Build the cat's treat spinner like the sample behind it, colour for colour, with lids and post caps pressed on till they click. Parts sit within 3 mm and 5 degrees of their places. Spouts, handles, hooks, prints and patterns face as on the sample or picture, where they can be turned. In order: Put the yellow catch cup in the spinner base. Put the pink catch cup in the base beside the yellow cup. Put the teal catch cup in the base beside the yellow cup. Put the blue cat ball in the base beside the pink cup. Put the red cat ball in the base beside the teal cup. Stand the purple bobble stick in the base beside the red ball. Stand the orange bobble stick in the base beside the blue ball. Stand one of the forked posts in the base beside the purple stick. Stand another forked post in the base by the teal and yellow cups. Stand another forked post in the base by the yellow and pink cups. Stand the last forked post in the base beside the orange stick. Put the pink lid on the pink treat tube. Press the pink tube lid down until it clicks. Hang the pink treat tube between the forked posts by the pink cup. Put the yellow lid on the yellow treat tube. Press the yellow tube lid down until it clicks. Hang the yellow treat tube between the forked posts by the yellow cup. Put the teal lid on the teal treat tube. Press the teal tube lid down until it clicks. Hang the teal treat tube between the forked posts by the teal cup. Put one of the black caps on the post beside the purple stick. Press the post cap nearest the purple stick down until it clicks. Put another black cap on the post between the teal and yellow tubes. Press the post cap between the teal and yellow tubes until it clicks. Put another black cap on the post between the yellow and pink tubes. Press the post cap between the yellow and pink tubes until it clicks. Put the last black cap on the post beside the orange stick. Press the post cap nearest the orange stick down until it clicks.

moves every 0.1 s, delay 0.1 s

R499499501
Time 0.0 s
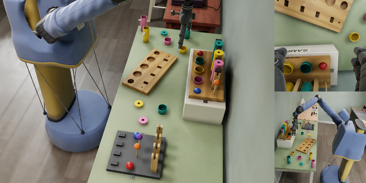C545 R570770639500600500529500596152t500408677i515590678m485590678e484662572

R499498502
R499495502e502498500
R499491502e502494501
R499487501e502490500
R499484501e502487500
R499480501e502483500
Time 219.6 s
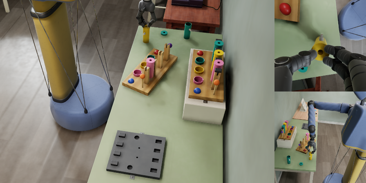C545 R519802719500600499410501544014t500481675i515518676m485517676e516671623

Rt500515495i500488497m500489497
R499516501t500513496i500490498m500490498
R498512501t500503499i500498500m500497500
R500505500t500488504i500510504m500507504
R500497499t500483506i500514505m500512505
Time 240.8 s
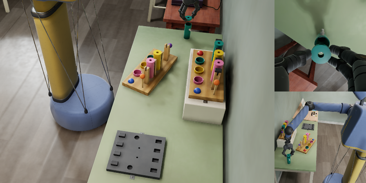C545 R592798734501600499408500461038t500469676i515530678m485529678e526663663

R501514491
R501514493
R500513496
R499510499
R499505501
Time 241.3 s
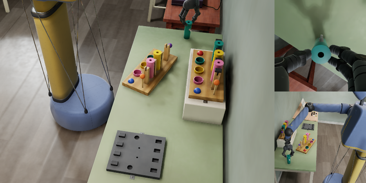C545 R592805731500600499408500461037t500469676i515530678m485529678e526668662

hold
R499501501
hold
Rt500510498i500491498m500493499
Rt500503499i500497499m500498499
R499500501t500499500i500501500m500501500
Rt500498500i500502500m500502500
Rt500497500i500503500m500503500
Rt500497500i500503500m500503500
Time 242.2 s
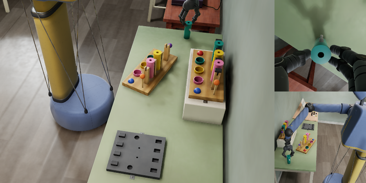C545 R592806731500600499408500461041t500467676i515532678m485531678e526668662

Rm500503500
Ri500502500
R499497501t500499500m500502500
R499493501t500499500
R499488501
R499485501
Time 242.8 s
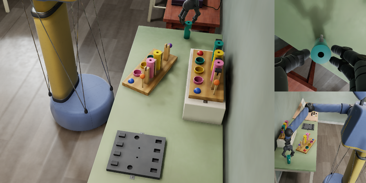C545 R592804731501600499408500461048t500464676i515535678m485534678e526666662

R498487500
R499491500
hold
hold
hold
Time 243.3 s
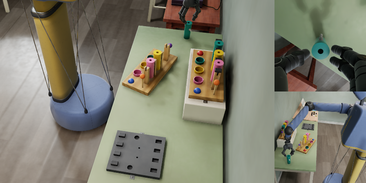C545 R592800731501600499408500461048t500464676i515535678m485535678e526664661

R499499501t500503500i500496500m500497500
Rt500511500i500488500m500489500
Rt500511500i500488500
Rt500511500i500488500m500489500
Rt500502500i500498500m500499500
Rt500510497i500492497m500492498
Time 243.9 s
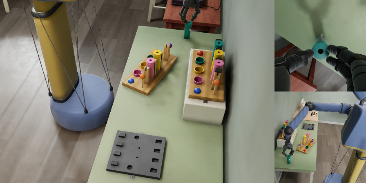C545 R592800731501600499408500461027t500475676i515524678m485525678e526664661

Rt500504500i500496500m500496500
hold
Rt500498501i500502501m500501501
Rt500508497i500493498m500493498
R499499501t500500501i500499500m500499500
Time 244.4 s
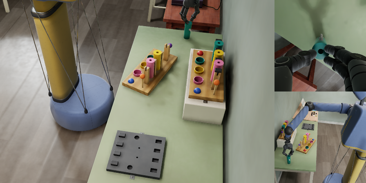C545 R592800731501600499408500461017t500480676i515519678m485520678e526664661

R499503501t500505499i500495499m500496499
R499507501t500509497i500492498m500493498
R499510501t500498501i500502501m500501501
R499511502t500495502m500503502
R499513502t500491503i500508502m500506503
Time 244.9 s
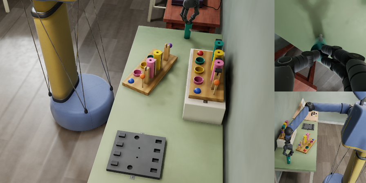C545 R592802731501600499408500461001t500488674i515512676m485513675e526666661

R499517501t500489504i500509503m500507504e499511506
R499517501t500488505i500510504m500508504
Rt500487506i500511505m500510505
Rt500485506i500513505m500511505
Rt500483507i500514506m500512506
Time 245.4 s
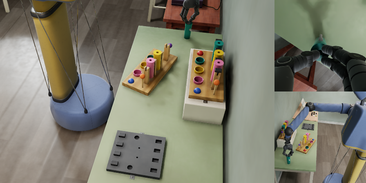C545 R592802731501600499408500461002t500488673i515512675m485513675e526666663

Rt500480507i500516506m500514506
R498513501t500478507i500518506m500515507
R497509501t500476507i500519506m500516507
R497503501t500477506i500519505m500517506
R496498500t500479505i500517504m500517505
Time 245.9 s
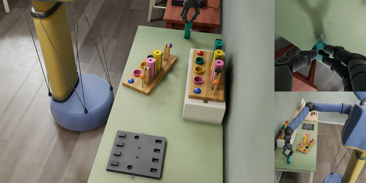C545 R593802731501600499408500461018t500477677i515519678m485516678e526665662

R497495500t500501499i500513503m500514504
R497494501t500512497i500506501
Rt500515497i500491498m500502501
R498496501i500487497m500492497
Rm500489496
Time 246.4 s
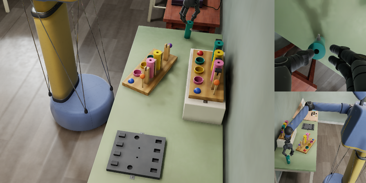C545 R592800731500600499408500461028t500477677i515526680m485530682e526663661

Rm500490496
R499500501i500497499m500494498
hold
hold
hold
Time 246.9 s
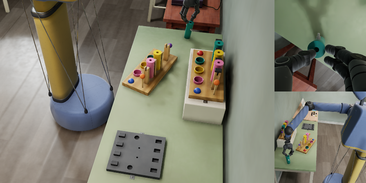C545 R592800731501600499408500461019t500479677i515520678m485520678e526663661

hold
hold
hold
hold
hold
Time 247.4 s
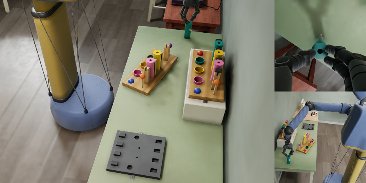C545 R592800731501600499408500461019t500479677i515520678m485520678e526663661

hold
hold
hold
hold
hold
